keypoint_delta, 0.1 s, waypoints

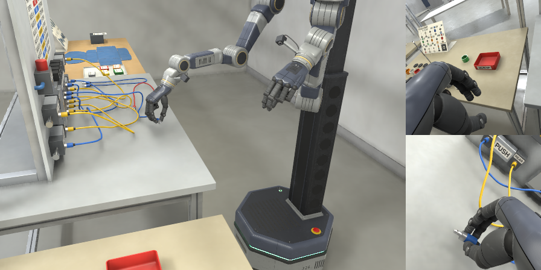R -176 588 1310, 4 99 -12, -87 -2 -50, 9, tips 15 37 123, 23 61 125, 7 61 125, -10 43 56, -22 42 51. L 203 390 979, -33 94 -2, 55 21 81, 27, tips 15 -26 124, 23 -68 125, 6 -68 126, -10 -41 66, -22 -39 60. Base. Camera 1492, 0 45 89, 100 -1 0

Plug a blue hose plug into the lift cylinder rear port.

R505490510492500496508500504t502520492i498489496m499490495r500500500l501499500 L500500500
